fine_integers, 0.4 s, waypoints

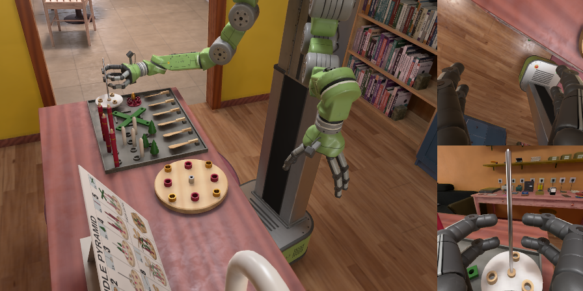R 547 -437 135, 100 7 0, 7 -100 0, 30, tips 18 -23 131, 18 23 130, -18 23 130, -18 -23 130. L 332 498 237, 1 0 -100, 27 -96 0, 126, tips 18 74 147, 18 -74 147, -18 -74 147, -18 74 147. Base. Camera 965 945 879, -47 -64 -61, -83 56 4
54718,-43736,13510,-21838,-813,-21852,3033,1842,-2326,13051,1842,2307,13030,-1842,2309,13030,-1842,-2308,13031,33242,49803,23708,-31093,-4348,-99,12610,1842,7401,14657,1842,-7408,14653,-1842,-7409,14653,-1842,7408,14653,0,0,0

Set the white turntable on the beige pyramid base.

54996,-43682,13510,-21753,-794,-21952,3025,1842,-2404,13085,1842,2273,13098,-1842,2274,13098,-1842,-2271,13099,33172,49797,23796,-31100,-4211,-82,12610,1842,7401,14657,1842,-7410,14652,-1842,-7410,14652,-1842,7408,14653,5,-56,2
